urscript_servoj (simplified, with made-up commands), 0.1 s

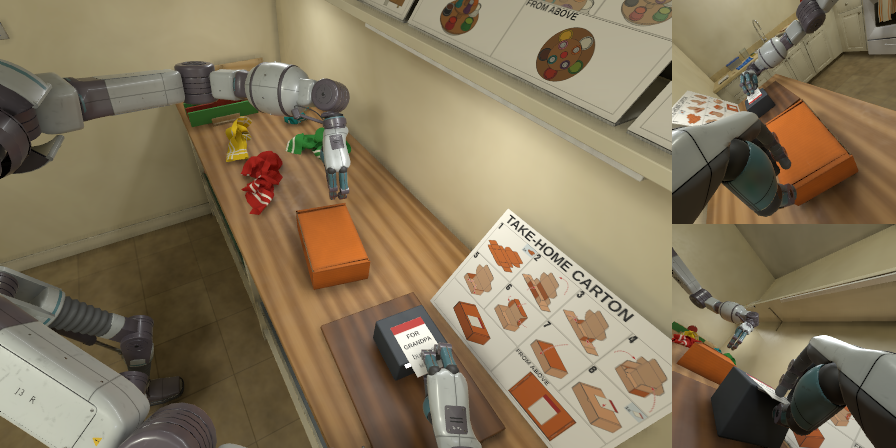R joints 82 38 -37 30 143 -91 -98, 863 -406 951, 23 77 -59, 17 57 81, 12, tips 22 41 153, 30 72 155, 6 74 154. L joints 100 40 -72 82 106 -72 -52, 787 120 996, 0 -1 -100, -3 100 -1, 24, tips 22 -36 153, 30 -80 155, 6 -80 155. Torso joints 461. Base. Camera 594 -669 1659, 18 69 -70, 97 -23 2
right: servoj([1.4254, 0.6709, -0.6537, 0.5309, 2.4891, -1.5820, -1.7122])
right: rq_move(230)
right: set_thumb([0.022, 0.041, 0.153])
right: set_index([0.030, 0.072, 0.155])
right: set_middle([0.006, 0.074, 0.154])
left: servoj([1.7530, 0.6961, -1.2625, 1.4345, 1.8551, -1.2540, -0.9039])
left: rq_move(204)
left: set_thumb([0.022, -0.036, 0.153])
left: set_index([0.030, -0.080, 0.155])
left: set_middle([0.006, -0.080, 0.155])
set_torso([0.461])
set_base([0.000, 0.000, 0.0000])

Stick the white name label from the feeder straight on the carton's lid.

right: servoj([1.4269, 0.6697, -0.6542, 0.5271, 2.4884, -1.5837, -1.7131])
right: rq_move(246)
right: set_thumb([0.021, 0.045, 0.153])
right: set_index([0.030, 0.069, 0.154])
right: set_middle([0.006, 0.069, 0.154])
left: servoj([1.7531, 0.6954, -1.2626, 1.4335, 1.8551, -1.2542, -0.9042])
set_base([0.000, 0.000, -0.0004])
